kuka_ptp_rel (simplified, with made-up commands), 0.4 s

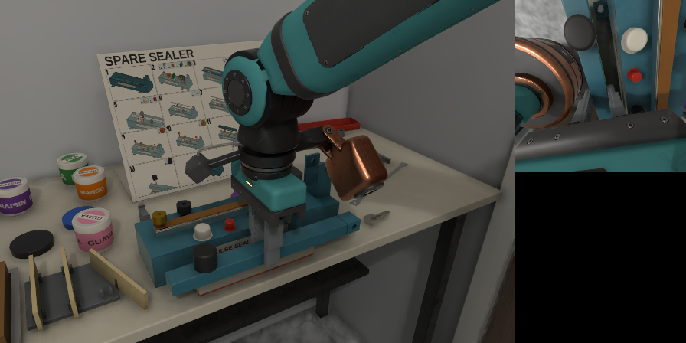R joints -25 -9 133 0 56 101, 459 182 39, 0 0 -100, 97 23 0, 26. Camera 33 313 379, 86 -24 -45, -27 -96 0

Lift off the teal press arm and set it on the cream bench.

PTP_REL {A1 0.00, A2 0.11, A3 0.08, A4 0.01, A5 -0.16, A6 0.00}
GRIP(41.4)
